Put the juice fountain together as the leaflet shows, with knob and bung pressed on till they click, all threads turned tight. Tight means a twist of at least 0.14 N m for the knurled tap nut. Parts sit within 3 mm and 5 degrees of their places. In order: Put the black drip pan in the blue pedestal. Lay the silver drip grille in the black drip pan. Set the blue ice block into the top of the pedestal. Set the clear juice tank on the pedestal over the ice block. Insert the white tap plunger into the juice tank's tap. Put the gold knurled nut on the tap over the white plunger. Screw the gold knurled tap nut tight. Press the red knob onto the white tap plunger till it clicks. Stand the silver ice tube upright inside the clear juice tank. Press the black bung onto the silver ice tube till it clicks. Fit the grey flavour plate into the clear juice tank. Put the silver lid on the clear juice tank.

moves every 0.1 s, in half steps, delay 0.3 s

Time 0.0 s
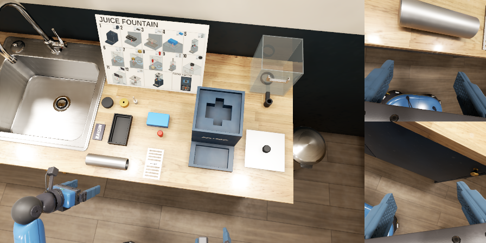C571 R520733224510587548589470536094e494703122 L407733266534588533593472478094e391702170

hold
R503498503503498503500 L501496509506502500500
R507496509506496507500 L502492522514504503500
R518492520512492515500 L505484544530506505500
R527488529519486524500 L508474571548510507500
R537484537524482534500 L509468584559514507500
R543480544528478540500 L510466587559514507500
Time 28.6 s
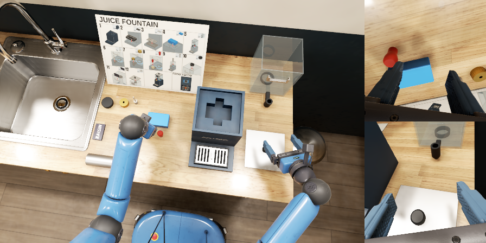C571 R583723306483557580598500521094e543703197 L459732324503595530411489543067e438699231

L512498513466432453500
L512496513463432456500
L512494513457434456500
L510492512451436459500
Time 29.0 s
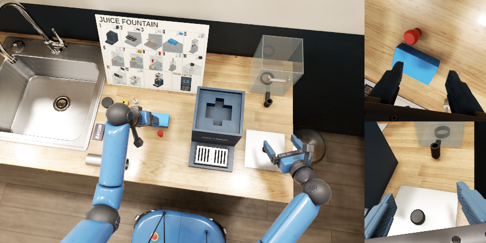C571 R583723306483557580598500521094e543703197 L461732327526595519405529490067e436697239

L508492512448438462500
L506494513442442466500
L504494512439446469500
L501496513442452472500
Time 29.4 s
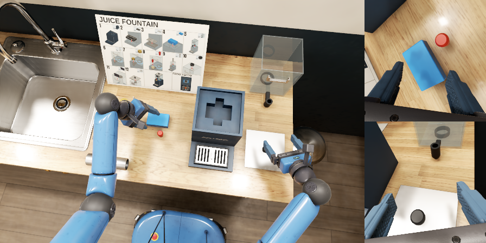C571 R583723306483557580598500521094e543703197 L464731330550586507436542435067e433693246

L498500512446460478500
L497500508459472485500
L497500503476484491500
L498500499489492496500
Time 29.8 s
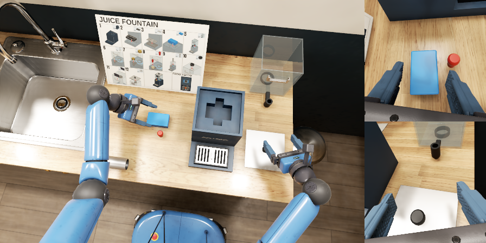C571 R583723306483557580598500521094e543703197 L465731333569573494475515404067e429688256

hold
L500500500
hold
L502502501
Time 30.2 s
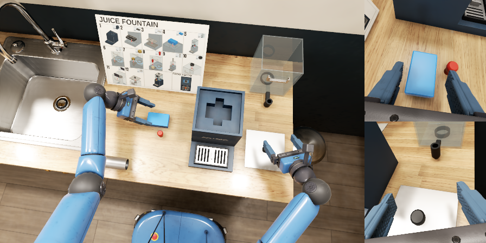C571 R583723306483557580598500521094e543703197 L464731334574566490487500401067e427684260

L507508498
L516514497
L524524498501502503500
L529532498
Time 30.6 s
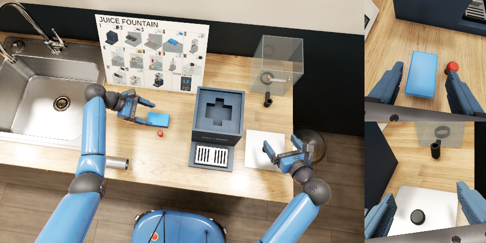C571 R583723306483557580598500521094e543703197 L465731334574567490487500401067e427684260

L522534498
L513530499
L506522500
L503514499
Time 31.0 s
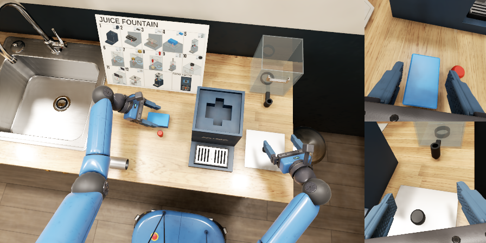C571 R583723306483557580598500521094e543703197 L470738334573568490486500401067e429684261

hold
L500502500
hold
hold
